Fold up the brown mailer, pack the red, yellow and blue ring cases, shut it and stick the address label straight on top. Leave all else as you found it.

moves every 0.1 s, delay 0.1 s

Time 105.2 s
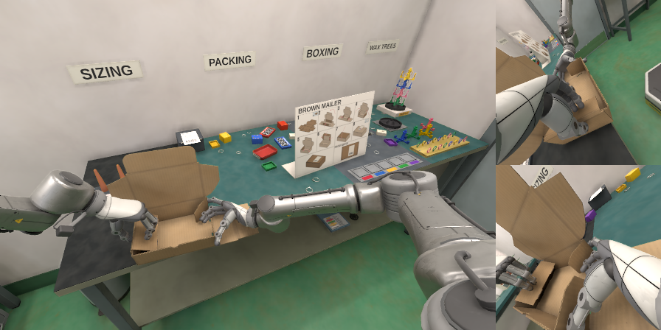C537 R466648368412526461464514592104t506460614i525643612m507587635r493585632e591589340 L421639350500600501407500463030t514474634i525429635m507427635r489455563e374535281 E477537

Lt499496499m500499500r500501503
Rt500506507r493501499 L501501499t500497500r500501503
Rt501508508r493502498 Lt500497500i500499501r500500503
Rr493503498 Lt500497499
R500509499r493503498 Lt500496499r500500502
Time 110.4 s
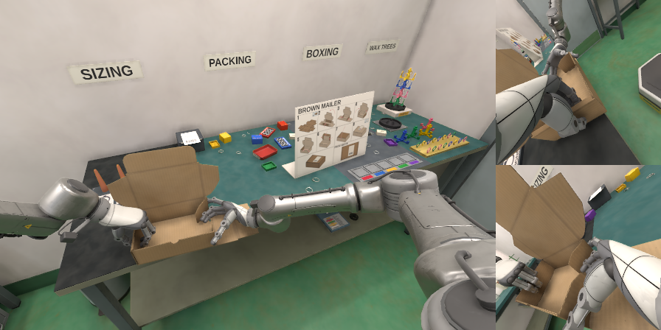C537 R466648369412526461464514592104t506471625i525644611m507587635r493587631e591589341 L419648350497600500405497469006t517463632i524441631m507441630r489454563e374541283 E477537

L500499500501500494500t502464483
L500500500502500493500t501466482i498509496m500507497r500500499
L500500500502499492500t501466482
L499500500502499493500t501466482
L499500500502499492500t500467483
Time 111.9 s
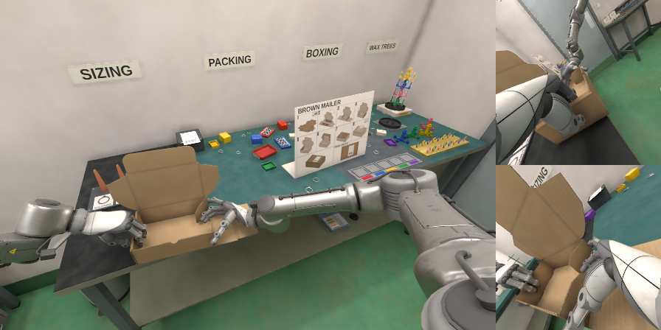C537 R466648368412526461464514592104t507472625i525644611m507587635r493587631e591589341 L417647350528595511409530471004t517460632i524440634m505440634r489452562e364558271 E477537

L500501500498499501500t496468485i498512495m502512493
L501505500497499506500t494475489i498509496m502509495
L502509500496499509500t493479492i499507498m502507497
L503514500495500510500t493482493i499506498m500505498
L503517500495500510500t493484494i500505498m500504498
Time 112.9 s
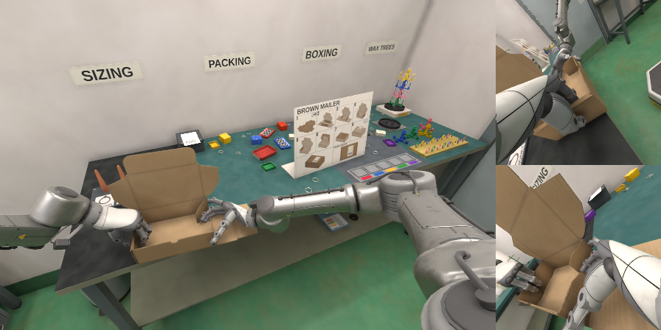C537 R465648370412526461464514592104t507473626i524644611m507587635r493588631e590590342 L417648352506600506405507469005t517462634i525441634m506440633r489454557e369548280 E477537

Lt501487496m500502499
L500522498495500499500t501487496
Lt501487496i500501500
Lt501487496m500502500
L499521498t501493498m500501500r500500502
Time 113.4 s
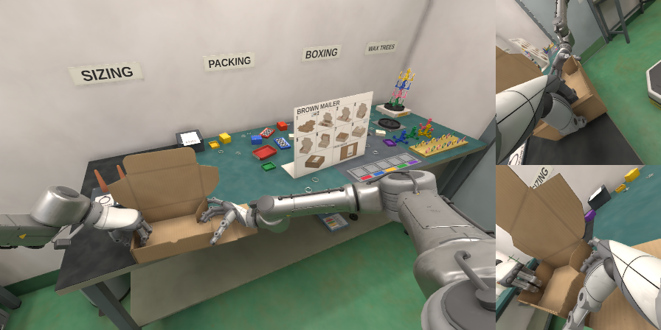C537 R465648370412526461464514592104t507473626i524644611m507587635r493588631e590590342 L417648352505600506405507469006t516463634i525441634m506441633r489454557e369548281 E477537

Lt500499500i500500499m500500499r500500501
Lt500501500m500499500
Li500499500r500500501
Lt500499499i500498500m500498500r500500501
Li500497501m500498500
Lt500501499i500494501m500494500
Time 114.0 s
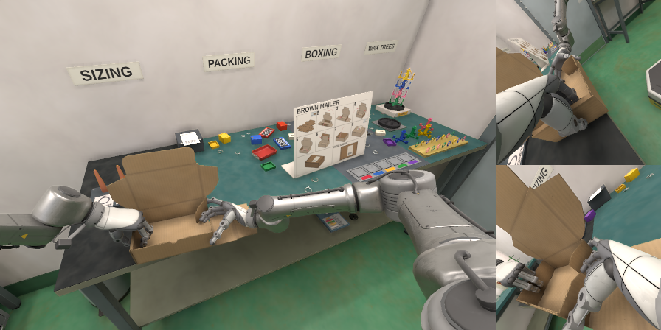C537 R465648369412526461464514592104t507473626i525644611m507587635r493588631e589589342 L418648352505600506405506469011t516467634i525440633m506440633r489454554e369548281 E477537

L496518496t499505499i500489501m500489501r500501512
Lt499509499i501486501m500486502r499499515
Lt498514499i501485501m500486502r500501518
Lt498510500i501488501m500489501r499500520
Lt499505501r500500517
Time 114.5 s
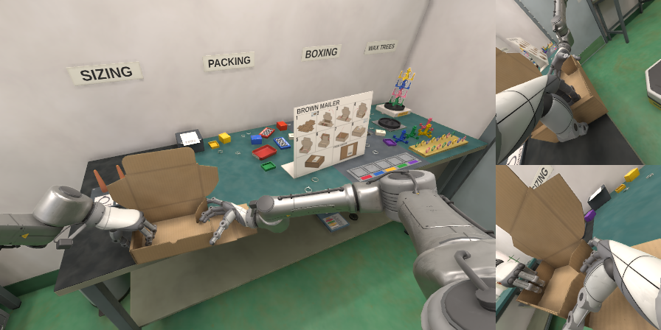C537 R465648369412526461464514592104t507473626i525644611m507587635r493588631e589589342 L418648352505600506405506469036t514477633i526425635m506425635r489454559e369548281 E477537

Lr499499516
Lr500498515
Lt500499500m500499500r500498516
Lr500498517
L497514497r499498517
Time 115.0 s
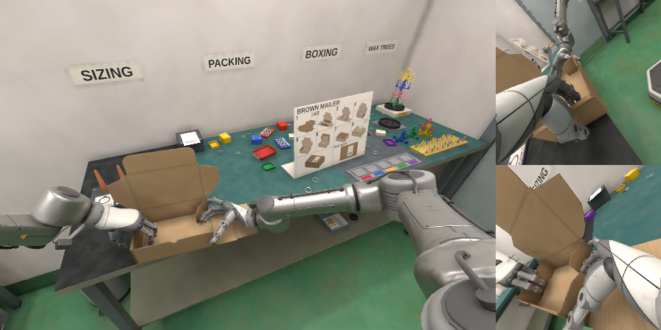C537 R465648369411526462464514592104t507473626i524644611m507587635r493588631e590589342 L418648352505600507405507469048t513482634i526418635m506418635r489454565e369548280 E477537

L497502497r499498517
L497490497496500496500r499499516
L498479498498500492500r500498515
Rr494498501 L495471499501500489500
L490468500503500489500r501502494
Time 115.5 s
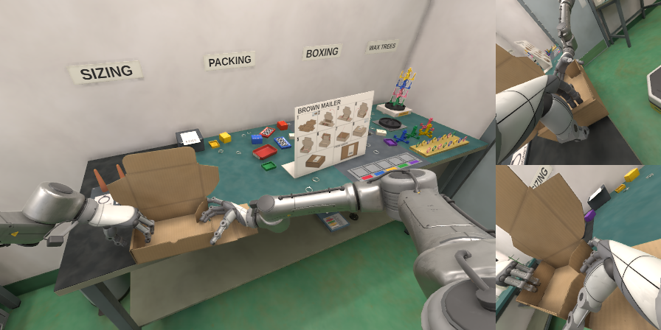C537 R465648368411526462464514592104t507472625i524643611m507586635r493587631e591588341 L418641350512599505406513468047t513481634i526418635m506417635r488453586e366544274 E477537

Rr494498501 L478474501503499489500r501503489e489500485
Rr494497501 L464483505503498490500r500503489
L453490506503498491500r500501493
Rr494497500 L449493507503497491500r500501495
L449493507503497492500
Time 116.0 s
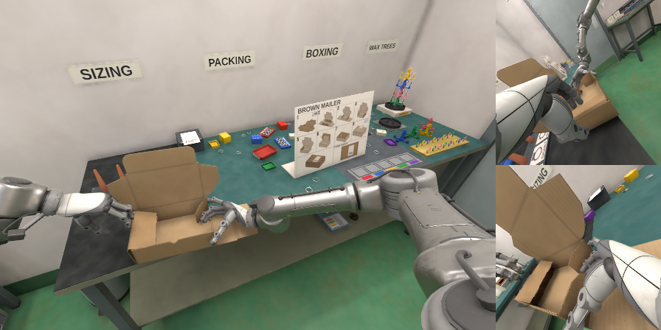C537 R466648369411526462465514592104t507472625i524643611m507586635r493586631e591588341 L405630352528595511410530468047t513481634i526418635m506417635r489456575e362546268 E477537

L450493508503497492500
L462494506502497494500
L481498502
hold
L500501501500500500500
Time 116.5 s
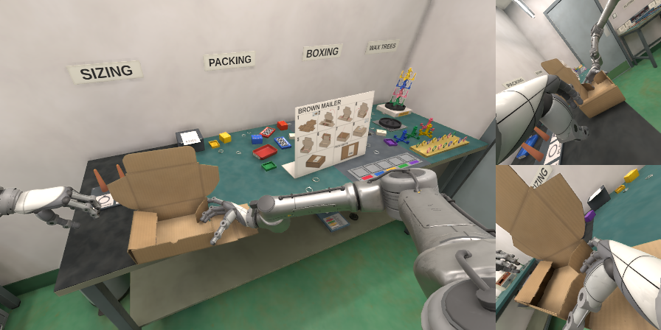C537 R466648369411527462465514592104t507471625i524643611m507586635r493586631e591588341 L385626355539591517416542465047t513481634i526418635m506417635r489457572e361554266 E477537

hold
L500501500
Rt500497498r493500500
Rt500495496
hold
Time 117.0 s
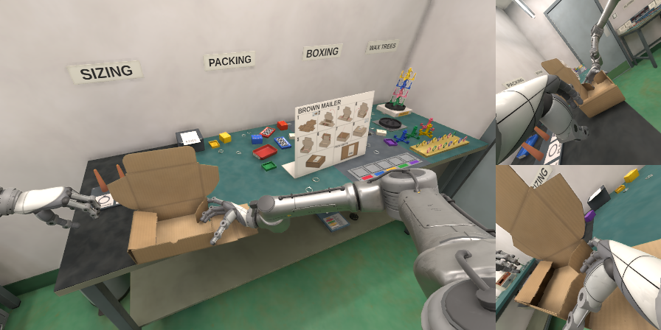C537 R466648369411526462465514593104t506469624i524643611m507585635r493586631e591588341 L385626355539591517416542465047t513481634i526418635m506417635r489457572e361554267 E477537

hold
Rt500504502r494504501
Rr493505501
hold
hold
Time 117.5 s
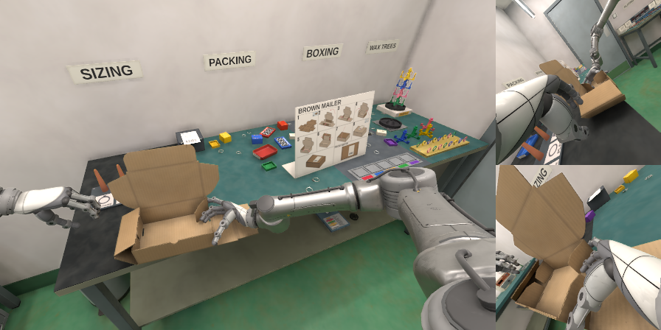C537 R466648369411527462465514593104t506465620i524643611m507586635r493585631e591588341 L385626355539591517416542465047t513481634i526418635m506417635r489457572e361554266 E477537

hold
hold
L521502498498501505500t501497500i500503500m500503500
L542504496496503511500t501495500i500505500m500504500
Rr494502501 L553504496495504514500m500504500e508469510
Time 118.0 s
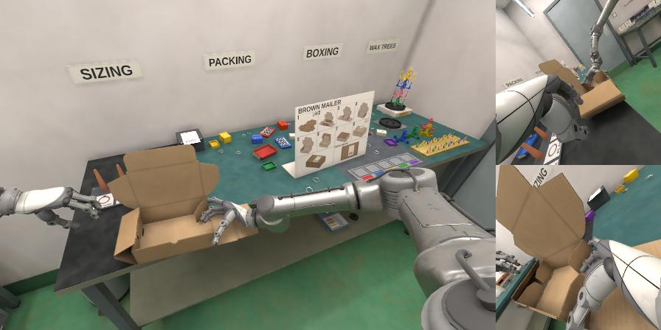C537 R466648369411527462465514593104t506466620i524644611m507586635r493585630e591588341 L388627354537592515415540465047t513481634i526418635m506418635r489457572e361553266 E477537

L551504497494504514500t501496500i500505500m500504500e514471518
Rr494503502 L547505500494503514500t501496500m500504500e519473523
L542506502495503515500t500499500i499500500m500501500
Rr493505502 L534512503495502514500t501491498i499505499m500504499r500500499
Rr493506501 L524517503496501512500t500500501i500501500m500501500r500500499
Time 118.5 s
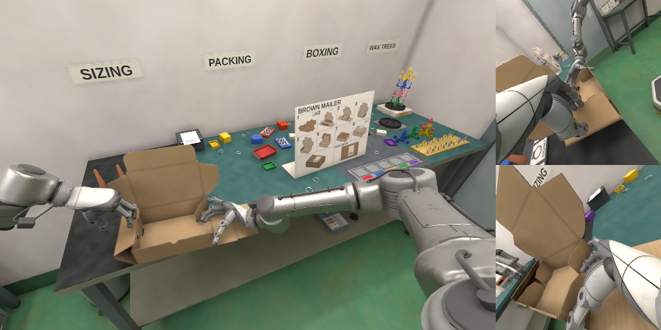C537 R466648369411527462465514593104t506466620i525643611m507586635r493585631e591588341 L413631353510599504406510469034t514474634i526424635m506424635r489457572e370536278 E477537

L513520502497501508500t500496500i500502500m500502500
L507520502t501487497i499506499m500507499r500500498
L504520501500500502500t500501500i500499500m500500501r500500501
Rr494501500 L503526500500500502500
Rr493500500 L503533501499501501500
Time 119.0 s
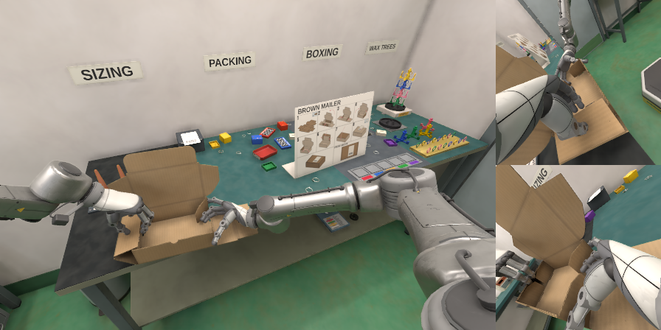C537 R466648369411527463465514593104t506467621i524643611m507586635r493587631e590588342 L418637355498600500405498469028t515473634i525430634m506429634r489457570e375536284 E477537

Rr493499500 L501535502499501499500t502491500
Rr494499500 L502523503500501498500t503480499
Lt502488499
Rr494504501
hold
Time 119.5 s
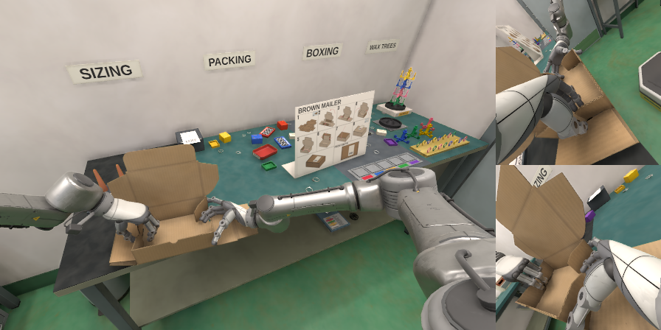C537 R465648369411526462465514593104t506465620i524643611m507586635r493584630e591588341 L419647355496600499405496469027t515469634i525426635m506426636r489457572e377542286 E477537

Lt500503500
Lt499505500
Lt500499500i500502500m500504499
L499501499500500499500i500504501m500506500
L498501499
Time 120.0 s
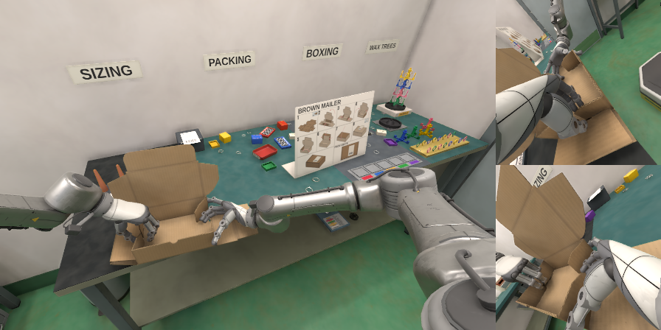C537 R465648369411526462465514593104t506466620i525643611m507586635r493585631e590588341 L419647354496600499405496470027t515470634i525426635m506426636r489457572e377542286 E477537

L497501500500499499500t500497500i500505500m500505500
L497500500501499498500i500507500m500505500
L497500500502500496500t500498501i500507500m500505500
L497500499502500494500t500498501i500506500m500505500
L497500499502500493500t500498501i500507500m500505500
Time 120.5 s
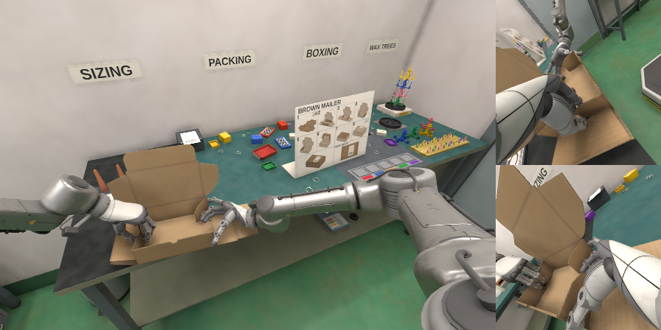C537 R465648369411526462465514593104t506466620i525643611m507586635r493585631e590588341 L418647354500600501405500469014t516464634i526435636m506435636r489457572e375544284 E477537

L497500499502500493500t501496500i500507499m500505499
L497500499502500494500t501495500i500507500m500505500
L497500499502500494500t501495500i500502499m500505500
L497500498502500492500t501495500m500505500
L496499499503500492500t501495500m501500500
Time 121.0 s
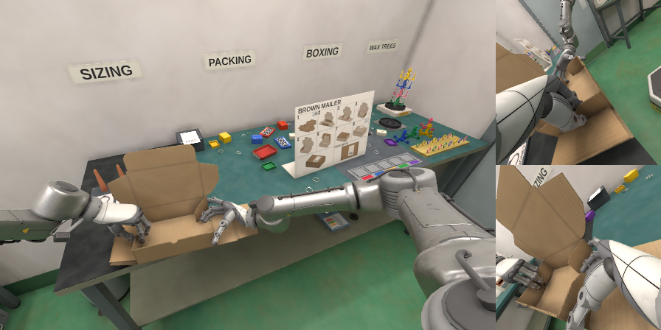C537 R465648369411527462465514593104t506466620i525643611m507586635r493585631e590588341 L417647354511599504406512469001t517459635i526442637m506442636r489457572e371550280 E477537

L497499499503500491500t501485495i498511497m500507496r500500498
L498499499503500491500t503472486i495519493m499514491r500500497
L497499499503500492500t503472485i495520492m498516490r500500497
L497500499502500494500t503471485i495520491r500500497
Lt503474487i498522490m498506497r500500497
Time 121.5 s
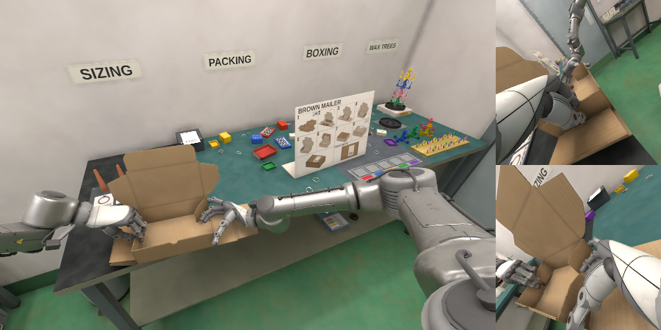C537 R465648369411527462465514593104t506465620i525644611m507586635r493585631e591588341 L416646354526596509409528470000t518454633i522442636m507449632r489457569e367558275 E477537

Lt502474488m499504499r500500497
L500500499500500499500t502472486m499508496r500500497
Lt503468483i493523489m499510494r500499497
Lt504465479i491525487m499511492r500499497
Rr494501501 Lt503466480m500507494r500499497
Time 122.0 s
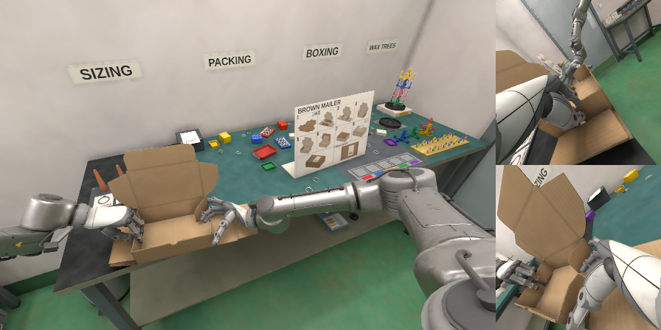C537 R465648368411526462465514593104t506465620i524644610m507586635r493585631e590588341 L416646354529595510410531470000t518453633i528442636m505454630r489456564e366559274 E477537

Rr494502501 Lt503466481i492529486m499506496
Rr494503502 L500500500t503467482r500499498
Rr493504502 L500502500500501502500t502473486i493523490m500503499
L501506500498501506500t501480491i494520492m500500501r500499499
Rr493506501 L502510500497501509500t500484493i495518493m500498501r500499499
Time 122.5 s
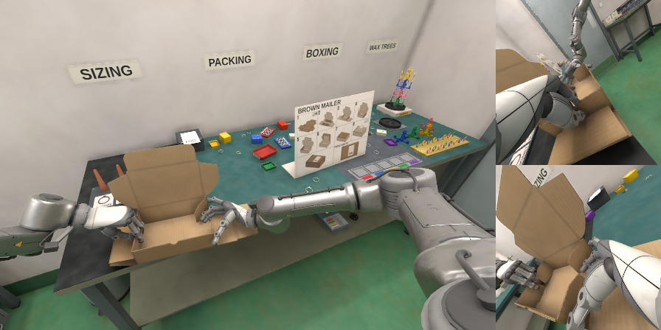C537 R465648369411527463465514593104t506465620i524644611m507586635r493585631e590588341 L416647354528596509409529470000t518452633i527441637m506456628r489455561e366559274 E477537

L502513500497500511500t499487495i496517494m501497502
L502514499496500511500t499490496i499517494m500497502
L501517498496501511500t498493498i495516495m500497502
L500519498496501509500t500491497i495515495m500497502
L498516499498500506500t500491497i495514495
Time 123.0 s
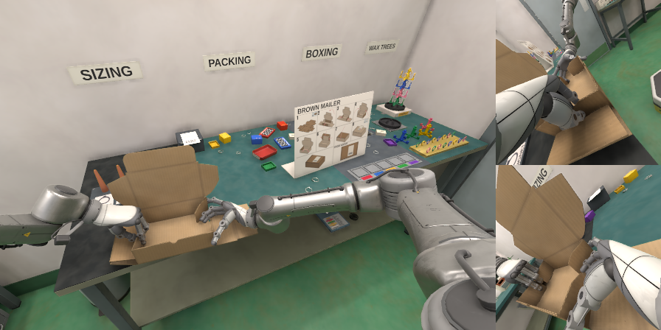C537 R465648369411526462465514593104t506467621i524644611m507586635r493586631e590589342 L417649355511599504406512469000t518451632i529440637m506453630r489454560e370553281 E477537

Rr493500500 L497516498t500491496m501496502
Rt500502501r493499499 L496515498t500491497
Lt500491497
Lt500492497i496512496m500496503
Lt500492497
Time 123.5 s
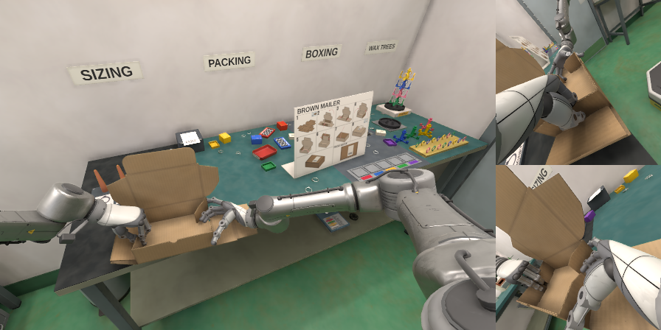C537 R465648369411526462465514593104t506467621i524643612m507586635r493586631e589589342 L417650355507600504405508469000t518452633i528441637m506454629r489454559e371551283 E477537

L496514498t500496498i498506498m500498501
L496512498t500500501i501500500m500500499
L495510498t500501500i500499500m500499500
L495508498
L495506498t500502500i499499500m500498501
L495504498t500503500i500498500m500497500
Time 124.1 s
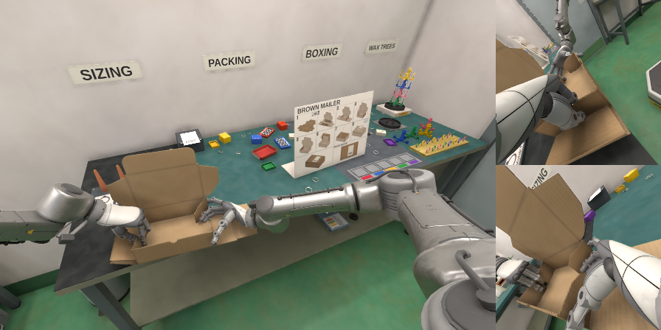C537 R465648369411526462465514592104t506467621i524643612m507586635r493586630e590589342 L417650355506600504405507470000t518453633i528439637m506454629r489454559e371551282 E477537

L496500499t499507501i500492501m501492502
L497493499t498513501i499490498m502482505r500501502
L498483499499500499500t497517502i498491495m502475507r500503508
L498472499500500497500t497519502i498484495m502468506r500504510
L497466498501500495500t497515501i498481495m501474502r500502508
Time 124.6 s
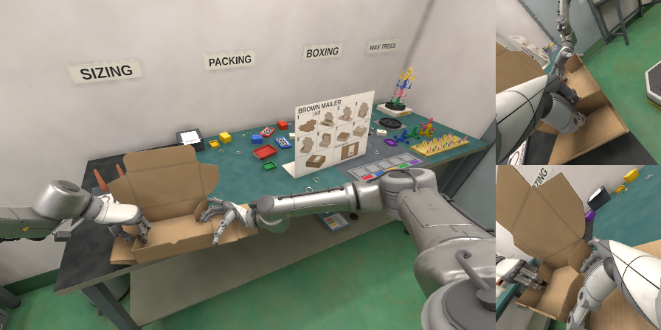C537 R465648369411526462465514593104t506465619i524643611m507586635r493585630e591588341 L416646354507600503405507469011t517462633i526431637m507439633r489455562e371547281 E477537

L496465498501500494500t499507501i500491501m500483501r500500504e494483491
L487465496502500493500t500501501i500504502m499502501r500499502
L473463493503500490500t500498500i501510502m499510500
L471470491503500491500i500508501m499511500
L483486495501500495500
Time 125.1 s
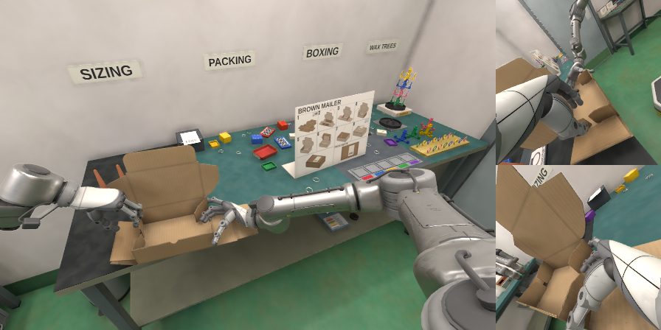C537 R465648368411526462465514593104t506466620i524643611m507586635r493585630e590588341 L411628352518598507407519470037t515474635i526422635m507420636r489457571e365539272 E477537

Lm500503500
Lm500501500
Rr494502502
Rr494503503 L500500499
hold
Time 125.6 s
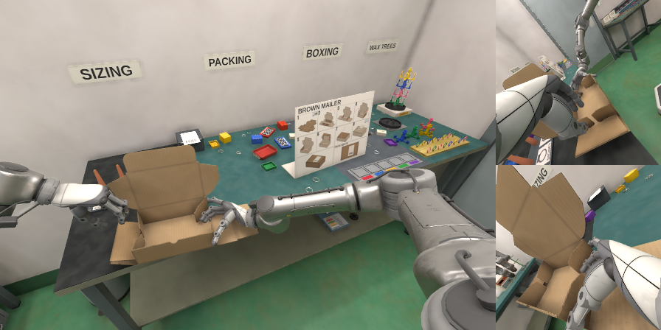C537 R465648369411526462465514593104t506466620i524643611m507586635r493585631e591588341 L407624351522597508408524470031t515473634i525426636m507426635r489456571e363539269 E477537

Rr493504502 L500500499
Rr493506501 L500500499
Rr493507501
hold
hold
L499501499502500493500t499504500i500496500m500496500
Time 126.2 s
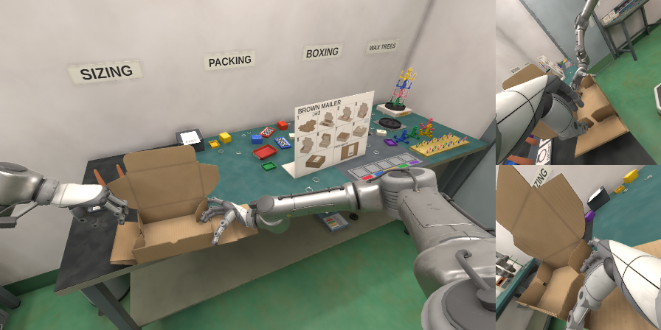C537 R466648369411527463465514593104t506467620i524643611m507586635r493585632e591588341 L407624351522597508408524470031t515473634i525426636m507426635r489456571e363539269 E477537

L498501499504500486500t499507500i500493500m500493500
L496502498506500483500t498510500i500490500m500490500
L496502498506500484500t498511500i500489500m500489500
L497504499505500485500t498510500i500490500m500490500
L498506500504500486500
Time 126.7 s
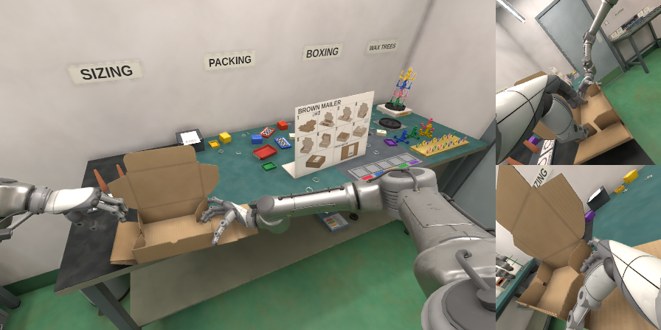C537 R466648369411527463465514593104t506467620i524643611m507586635r493585631e591588341 L407624350542590514415544473051t513482634i526416636m507416635r489456571e360550265 E477537

L500509500504500488500
L500511500504500490500
L501511500503500491500
L500511500503500491500
L500512500503500491500
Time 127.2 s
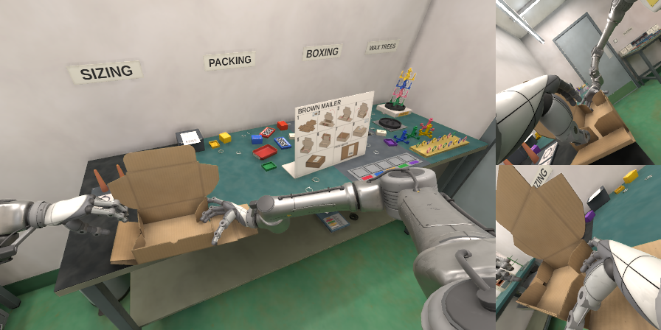C537 R466648369411527463465514593104t506467621i524643611m507586635r493585631e591588341 L407628351560578519426563476063t512489634i526409636m507409635r489456571e360563264 E477537

L501512500503499491500
L501515500
L500517500500500498500e507515506
L498516499e507511507
L496516499e507511506
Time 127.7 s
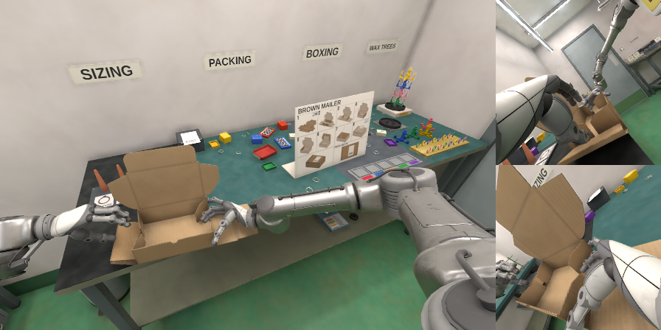C537 R466648369411527463465514593104t506467621i524643611m507586635r493585631e591588342 L408634351568570522434572479063t512489634i526409636m507409635r489456571e362573265 E477537

L494515498
L494515498
L496516499
L498516499
L499510500
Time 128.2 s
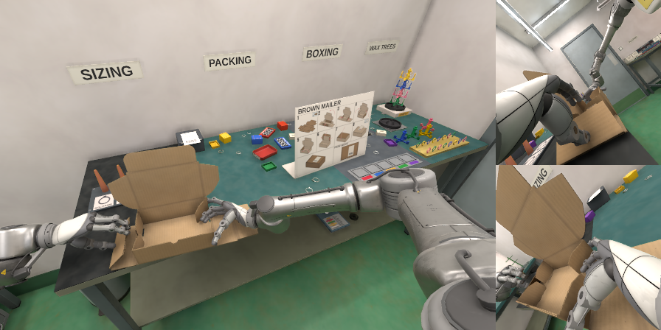C537 R466648369411527463465514593104t506467621i524643611m507586635r493585631e591588341 L405642350568570522434572479064t512489634i526409636m507409635r489456571e365579267 E477537

hold
Lt499506500
Lt499507500
Lt499509500
Lt498510500
